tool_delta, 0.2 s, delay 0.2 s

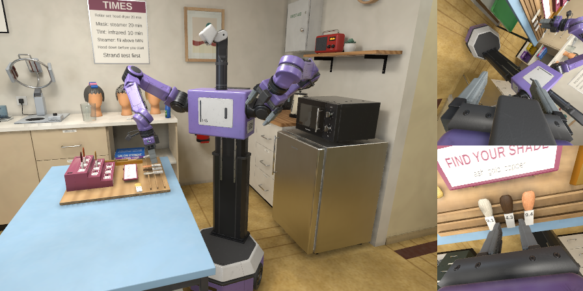R -314 440 1285, 16 98 6, -32 0 95, 37. L 146 160 1017, -36 72 59, -57 -67 47, 94. Base. Camera 516, 0 27 96, 100 -1 0

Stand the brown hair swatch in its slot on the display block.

R505499520500500502500 L500500500 B500500500
